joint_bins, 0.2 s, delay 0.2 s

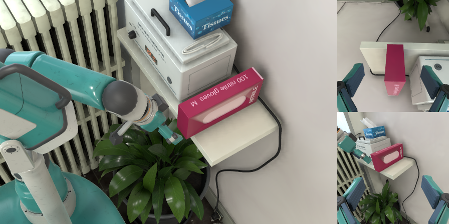R joints 59 -28 123 71 99 72, 309 -274 165, 70 71 -7, 70 -71 -10, 96. L joints -54 7 96 -36 76 56, 391 22 105, 50 -1 -87, 2 100 0, 96. Torso joints 399. Camera 63 -469 1118, 29 44 -85, 85 -52 2

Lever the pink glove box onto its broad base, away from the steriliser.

128 128 128 128 128 128 255 135 130 127 128 123 124 191 128
